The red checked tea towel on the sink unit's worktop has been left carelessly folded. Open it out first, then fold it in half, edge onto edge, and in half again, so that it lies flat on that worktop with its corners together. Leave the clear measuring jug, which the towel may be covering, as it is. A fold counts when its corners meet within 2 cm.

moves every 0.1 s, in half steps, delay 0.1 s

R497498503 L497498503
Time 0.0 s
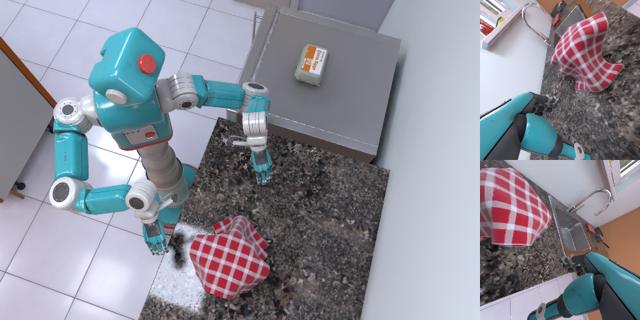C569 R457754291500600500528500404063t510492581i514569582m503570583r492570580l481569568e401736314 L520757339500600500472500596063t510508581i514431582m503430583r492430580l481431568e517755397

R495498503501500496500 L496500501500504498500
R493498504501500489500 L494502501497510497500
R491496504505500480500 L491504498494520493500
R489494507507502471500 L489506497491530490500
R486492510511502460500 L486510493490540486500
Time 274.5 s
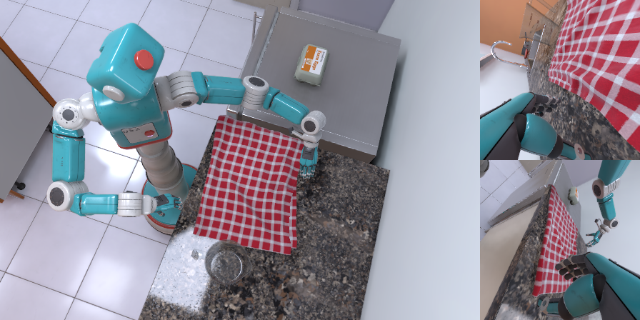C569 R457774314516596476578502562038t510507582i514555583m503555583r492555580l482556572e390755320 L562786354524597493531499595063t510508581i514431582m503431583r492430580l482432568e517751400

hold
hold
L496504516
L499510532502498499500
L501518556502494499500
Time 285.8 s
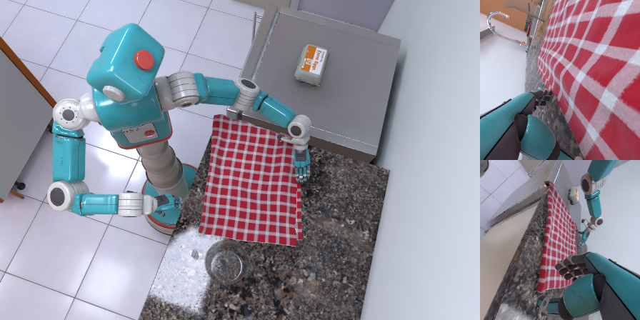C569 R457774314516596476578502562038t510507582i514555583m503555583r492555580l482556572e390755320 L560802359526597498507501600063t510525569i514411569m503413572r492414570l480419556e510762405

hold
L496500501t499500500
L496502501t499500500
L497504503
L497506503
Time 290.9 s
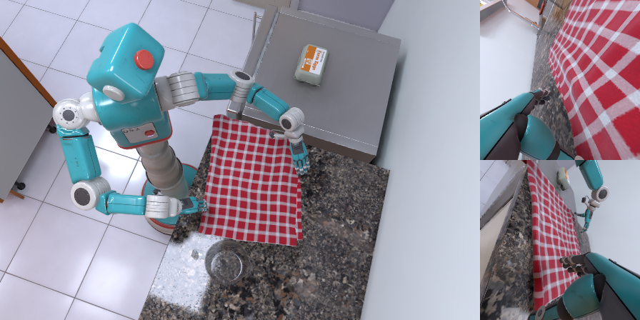C569 R473784316510598485587499549063t509492581i514570582m503570583r492570581l482569567e404759322 L556796363519598500482503598063t510524571i514414571m503414572r492414569l480418555e506763412

R496502501 L496502501
R496504501 L496504501
hold
R499500502
R499500502
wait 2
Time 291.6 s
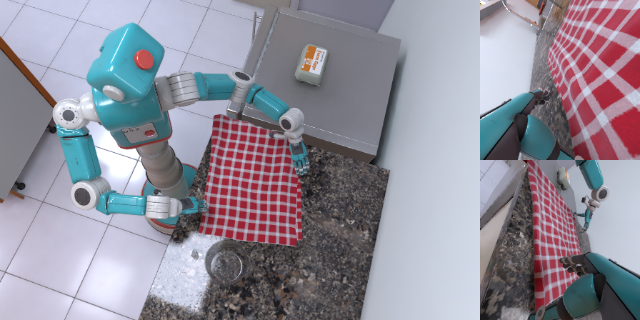C569 R473785316510598485587499549063t509492581i514570582m503570583r492570581l482569567e404759322 L556797362519598500482503598063t510524571i514414571m503414572r492414569l480418555e506763412

R502502501502502499500 L493498504500494500500t500501498i500499498m500498498r500498499l500499499
R509504502502506501500 L488498510499486502500
R518508505505510503500 L481498514497476505500i500499499m500498499
R526512505505514505500 L476498517498468507500
R537518506507518504500 L469498523498458509500
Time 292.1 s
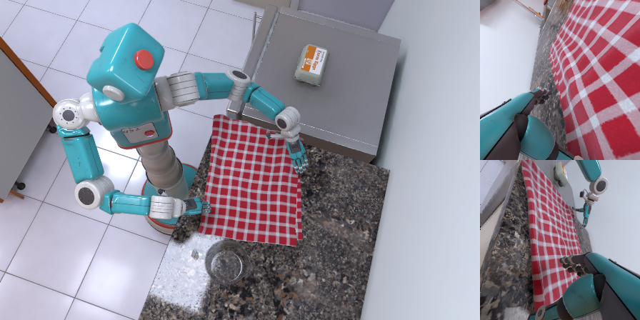C569 R476786316508599487590499544063t509492581i514570582m503570583r492570581l482569567e406759323 L553797364517599502470503595063t510525570i514413570m503412571r492412568l480417554e503764414

R543520506510520506500e549490513 L465496529496450509500
R545520506512522505500e551482512 L463496529496448509500
R543520504510522506500e552478514 L464498527496450509500
R537520506507520504500e546480516 L469502523496456509500
R529522506507516502500e540484518 L474506520498464507500
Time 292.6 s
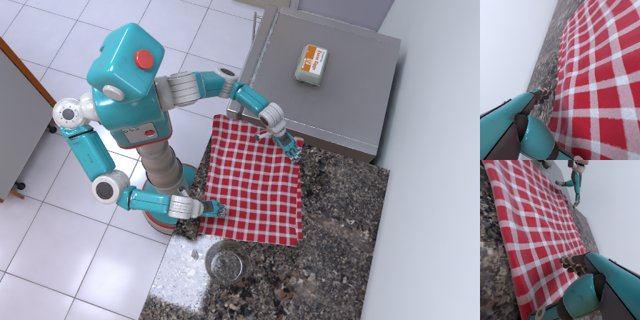C569 R488792318501600496597501525063t509492581i514570582m503570583r492570580l482569567e420755327 L544797372506600504430501571063t510525569i514413570m503412571r492412568l480417554e492770420

R518526503504510501500e530492517 L481514514499476504500
R509530502502506499500e521498515 L488522508499486502500
R501530502e513502511 L493526504
R497524503498502499500e509504508 L496524501500498500500
R497514503e506502507 L496514501
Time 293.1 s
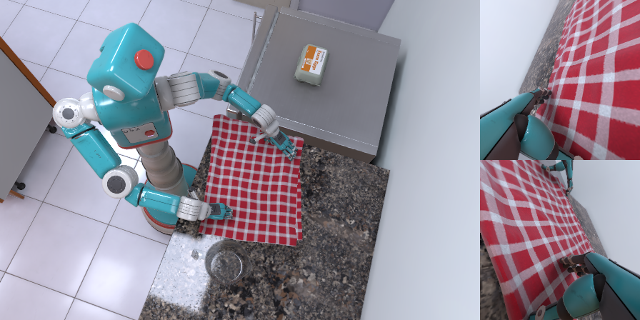C569 R491800318500600497598500520063t510492581i514570582m503570583r492570580l482569567e425755330 L542803373503600504422500562063t510525569i514413570m503412571r492412568l480417554e487773419

hold
L499500502
Lm500501500
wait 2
R495502504 L496502501
Rm500501500 L496504501
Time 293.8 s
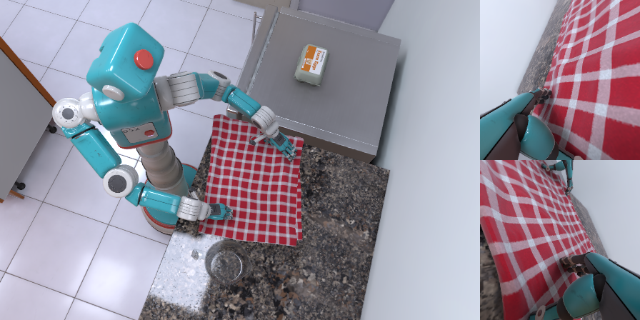C569 R492801318501600497598500520063t510492581i514570582m503570582r492570580l482569567e425755330 L542804373503600504422500562063t510525569i514413570m503412570r492412568l480417554e487774419

R497502503 Lm500501501
Rm500500501 L499502502
Rt501500500
Rt501500500 Lm500502502
hold
R491502507501502502500 L500502500500504500500t499500501m500503502
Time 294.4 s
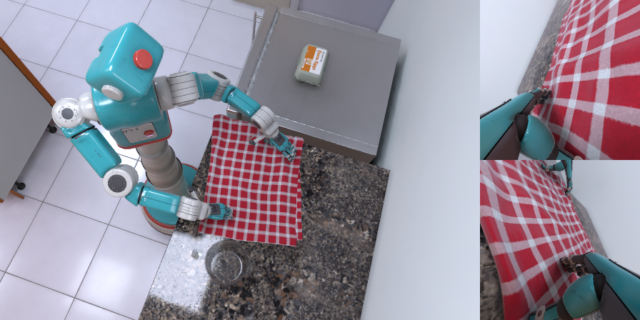C569 R492801318501600497598500520063t510492581i514570582m503570583r492570580l482569567e425755330 L542804373503600504422500562063t510525569i514412570m503411570r492412568l480417554e487774419

R484502515503506503500 L503502497500508500500
R476502524504512505500 L504502493502514499500
R469502530504516507500 L506504490502520499500m501502502
R466504535504518507500 L506504490500522500500i501500500
R467504537504518505500t500499500m501496501 L506502490500524500500
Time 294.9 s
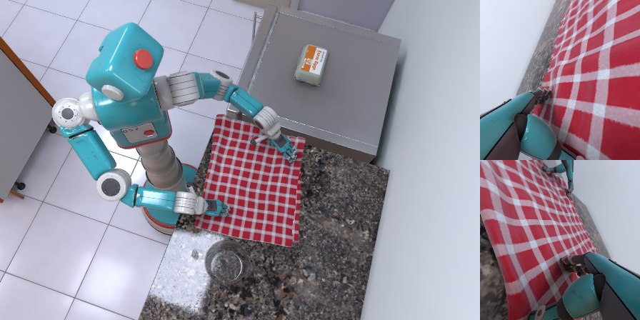C569 R487801322498600499599502511063t510493581i514570582m502574582r492570580l482569567e417757326 L543804372504600504429500571063t510525570i513413570m502412571r492412568l480417554e491772419

R469504538501520504500m502494502 L506502490500524500500
R469504538501520504500m502493502 L506502490500522500500
R470504540501522502500i501498501m502492502 L505502488501522502500t499499500
R472504541501522502500m502491502 L505502488501524502500
R476504538501520502500m502490502 L503502489500522500500
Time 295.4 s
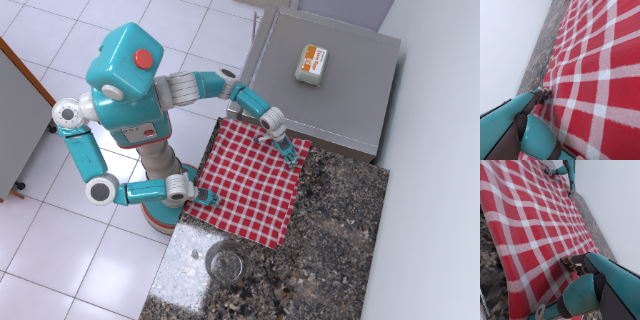C569 R480801332498600500600502492063t510492581i514570582m502574582r492570580l482569567e410761325 L545804369504600503444500583063t510525570i514413570m502412571r492412568l480417554e496769418

R477504536501518502500m502490502 L501502489500520500500m502503502
R482504526501512502500m502490502 L500502494500514500500
R489504513
R493504506501502504500m501491502
hold
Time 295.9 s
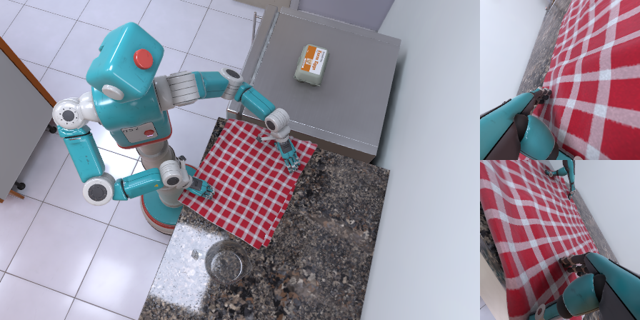C569 R477800338498600501598502482063t510492581i514569582m503570582r492570580l482569567e408763326 L546804367505600502455501589063t510525569i514413570m503412571r492412568l480417554e498768417

Ri499501500
hold
hold
Rm500491502
Lm502502502
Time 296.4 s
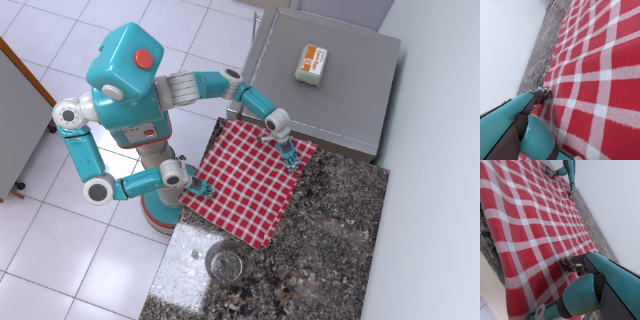C569 R477800338497600501598503481063t510492581i514569582m503570583r492570580l482569567e408763326 L546804367505600502455501589063t510525569i514413570m503412571r492412568l480417554e498768417

hold
hold
Li499500500
hold
R492506509501504502500 L497502497502506501500
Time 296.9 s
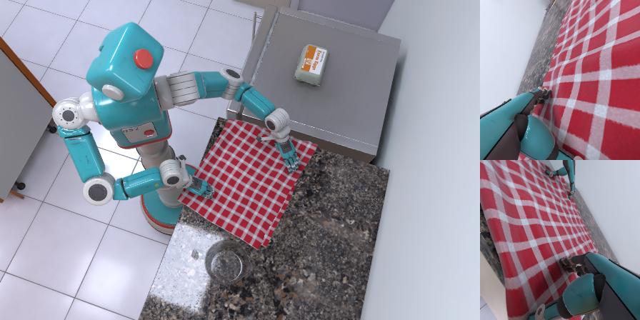C569 R477800338498600501598503481063t510492581i514569582m503570583r492570580l482569567e408763326 L546804367505600502455501589063t510525569i514412570m503412571r492412568l480417554e498768417

R489504520501510504500m500491501 L498502494502512501500m501503502
R486504531501514504500 L497502490501516502500
R484504540501518504500 L499502488501520502500
R482504545501522504500m501494501 L499502488502524501500
R484504546501522504500m501496501 L499504488502526499500
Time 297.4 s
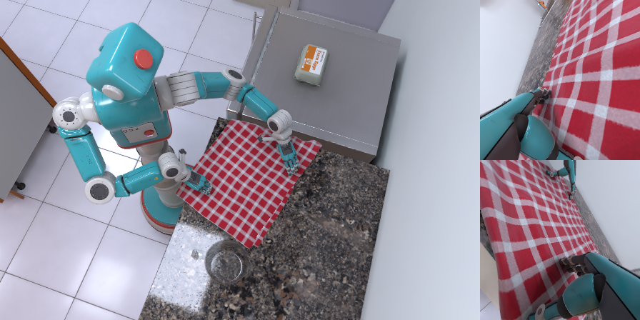C569 R475800344497600501595503470063t510492581i514569582m502567583r492570580l482569567e409767330 L547804364505600502466500594063t510525569i514412570m503412571r492412568l480417554e501766415

R487504548502522501500 L499502488502524499500t500500501m501503502
R487504548502522501500m501497502 L498502486502524501500
R489504549501522502500m501498502 L498502486502524501500
R491504548501522502500 L496502487501524502500
R494504543501520502500m502497501 L497502488500522500500
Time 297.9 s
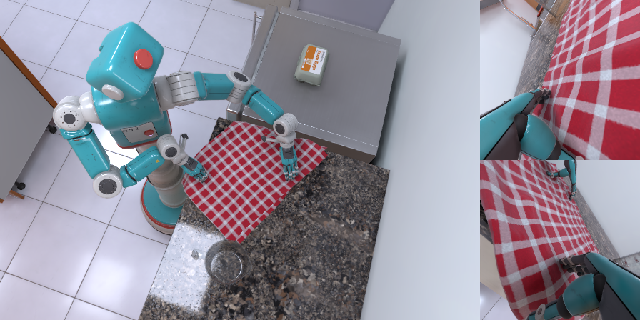C569 R472800356497600502588503452063t510492581i514569582m502569583r492570580l482569567e412773337 L547804361505600501487500599063t510525570i513412570m503412570r492412568l480417554e505765412

R494504537502516501500 L497502490502518499500
R494504524502510501500 L496504495502512499500
Lt499499500
hold
Rm501494501 L496502501i501500500
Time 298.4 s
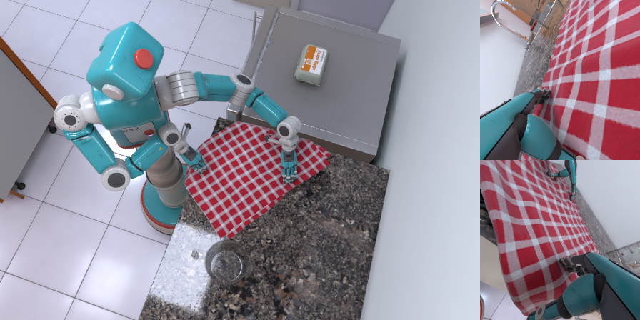C569 R472800362498600502583503444063t510492581i514569582m503571583r492570580l482569567e414775341 L547804359506600500497500600063t510525570i513412570m502412570r492412568l480417554e506764410

Lm502503503
Li501501501
Rm501494501
R497502503
hold
Rm500494501
R497504503501500502500m500495501
R498498501500500500500
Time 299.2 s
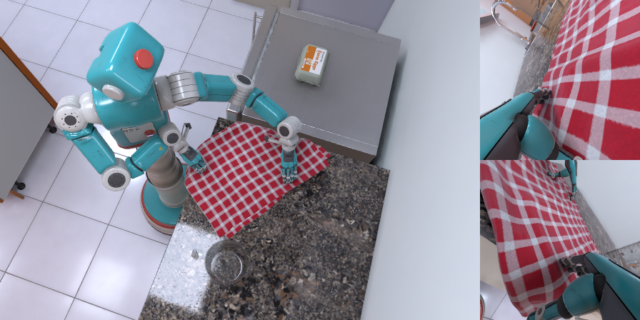C569 R472800362497600502583504444063t510492581i514569582m503569583r492570580l482569567e414775341 L547804359506600500497500600063t510525569i514413570m503412571r492412568l480417554e506764410

R498492501m500495501
R498482499e501506510
R503466489499502498500m499502500e504502507
R511450472498502494500m499505499e511488488 Lt500500501
R521456450497504488500e509476473
